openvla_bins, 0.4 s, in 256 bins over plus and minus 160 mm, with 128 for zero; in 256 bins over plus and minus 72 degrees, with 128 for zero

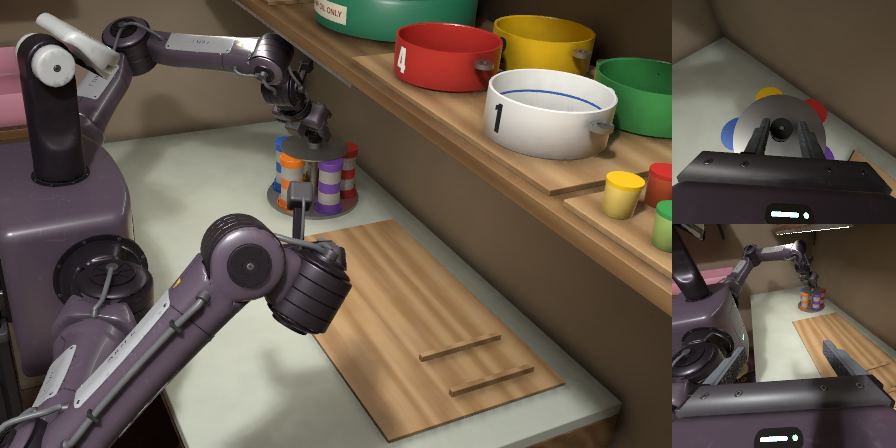R -75 34 939, -24 -15 96, 97 -7 23, 110. L -43 -199 1678, 29 31 90, 88 27 -38, 40. Base. Camera 827, 5 -87 -50

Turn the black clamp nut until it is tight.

127 127 128 128 128 128 255 128 128 128 128 127 127 66 128 128 128
